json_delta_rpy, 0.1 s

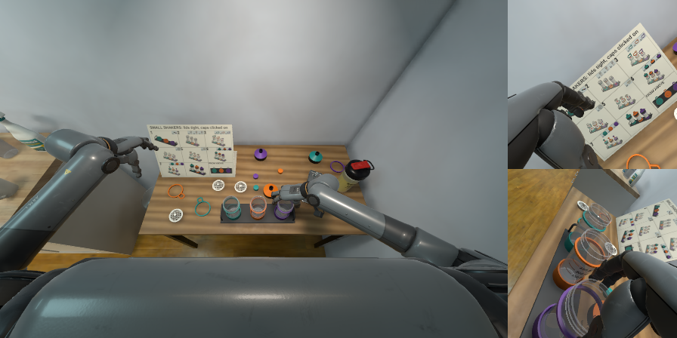R 385 -139 944, 1 -1 -100, 27 96 0, 85, tips 16 -4 124, 28 98 125, 6 97 125, -13 41 62. L 468 390 1154, -1 0 -100, -100 9 1, 96, tips 17 13 122, 29 -106 123, 6 -107 125, -18 -107 121. Base. Head 0 58. Camera 119 0 1656, 53 0 -85, 0 -100 0

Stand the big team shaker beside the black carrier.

{"right": {"grip": 0.89}}
